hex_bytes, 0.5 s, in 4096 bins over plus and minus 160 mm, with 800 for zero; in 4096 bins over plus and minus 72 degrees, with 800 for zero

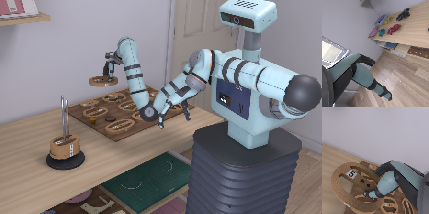R -205 614 1590, -23 97 -11, -42 0 91, 48, tips 13 9 105, 17 71 105, 3 69 105. L 74 512 1000, 0 100 0, 86 0 51, 81, tips 13 10 103, 18 -89 104, 3 -90 105. Base. Camera 1668, 3 42 90, 100 -6 0

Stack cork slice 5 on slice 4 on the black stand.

CBA4BC6FC87380767E9668008008008008008008008008007FC801800800800800000800800800800800800800800800800800800
